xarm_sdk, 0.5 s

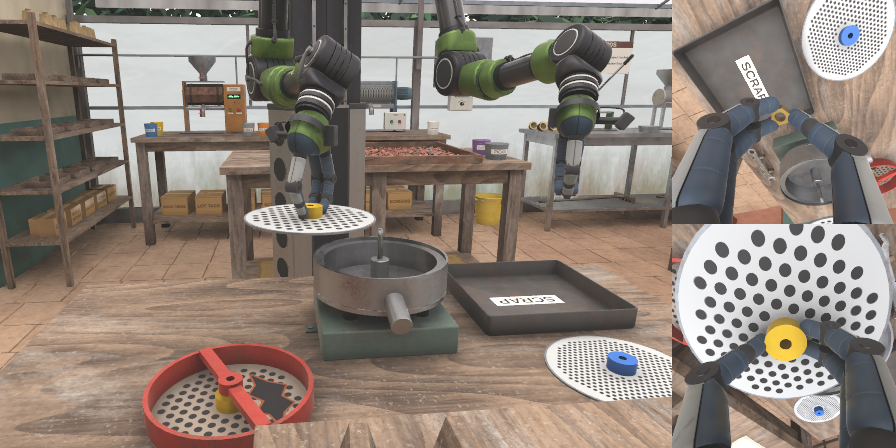R 354 -341 1009, -1 -1 -100, -46 89 -1, 29, tips 0 -23 144, 12 24 146, -12 23 146. L 579 39 1032, -1 0 -100, 55 -84 0, 7, tips 0 12 145, 12 -13 146, -12 -12 146. Base. Camera 1016 -774 1189, -78 57 -26, 59 81 0
right.set_servo_cartesian([354.3, -340.6, 1008.6, -179.6, -0.8, -152.6])
right.set_gripper_position(198)
right.move_thumb(0.0, -22.9, 144.4)
right.move_index(11.5, 23.6, 146.4)
right.move_middle(-11.5, 23.4, 146.4)
left.set_servo_cartesian([578.6, 39.1, 1031.9, -179.7, 0.2, 33.2])
left.set_gripper_position(48)
left.move_thumb(0.0, 11.9, 145.2)
left.move_index(11.5, -13.0, 145.8)
left.move_middle(-11.5, -11.6, 145.8)
base.move(0.0, 0.0, 0.0)

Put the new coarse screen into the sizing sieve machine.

right.set_servo_cartesian([405.0, -230.1, 993.8, -180.1, 0.0, -133.3])
right.set_gripper_position(99)
right.move_thumb(0.0, -2.5, 136.8)
right.move_index(11.5, 5.6, 140.3)
right.move_middle(-11.5, 6.4, 141.2)
left.set_servo_cartesian([578.9, 39.3, 1031.9, -179.8, 0.2, 33.2])
left.set_gripper_position(0)
left.move_thumb(0.0, 5.5, 143.0)
left.move_index(11.5, -7.1, 144.3)
left.move_middle(-11.5, -6.4, 143.9)
